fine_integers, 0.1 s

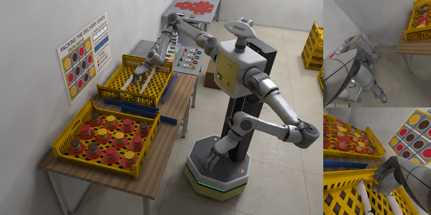R 584 -391 912, 12 1 -99, 99 9 12, 15, tips 16 35 134, 26 66 135, 6 66 135, -11 43 71. L 506 522 1030, 0 0 -100, -99 -17 0, 104, tips 9 10 133, 25 -112 135, 6 -113 135, -11 -113 131. Base. Camera 1105 1173 2032, -32 -71 -63, -92 40 2
58433,-39110,91156,20646,22548,1297,1462,1604,3518,13391,2558,6625,13497,643,6574,13507,-1103,4331,7130,50590,52160,103038,24039,-20213,-22,10370,877,993,13308,2490,-11246,13485,648,-11258,13531,-1138,-11328,13128,0,0,0

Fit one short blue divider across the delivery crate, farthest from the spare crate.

58555,-34016,91855,18661,24369,1415,1473,1583,3443,13382,2559,6673,13497,641,6581,13504,-1101,4334,7054,50588,52157,103056,24033,-20209,-8,10370,877,990,13309,2490,-11246,13484,648,-11256,13531,-1138,-11327,13128,-13,-7,2
